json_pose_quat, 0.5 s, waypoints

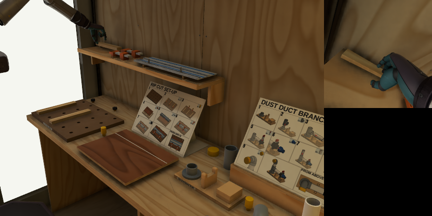R 801 136 437, 29 -4 -96, 95 -9 29, 29, tips 15 16 125, 15 77 125, 6 43 74, -10 40 66, -21 39 60. Base. Camera -320 -1731 811, 62 70 -37, 75 -66 -1
{"arm": {"position": [0.801, 0.136, 0.437], "rotation": [0.112, 0.734, 0.663, 0.095], "gripper": 0.029, "thumb": [0.015, 0.016, 0.125], "index": [0.015, 0.077, 0.125], "middle": [0.006, 0.043, 0.074], "ring": [-0.010, 0.040, 0.066], "little": [-0.021, 0.039, 0.060]}, "base": [0.000, 0.000, 0.000]}

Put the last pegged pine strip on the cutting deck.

{"arm": {"position": [0.836, 0.139, 0.436], "rotation": [0.109, 0.699, 0.699, 0.105], "middle": [0.006, 0.043, 0.075], "ring": [-0.011, 0.040, 0.066], "little": [-0.021, 0.038, 0.060]}}
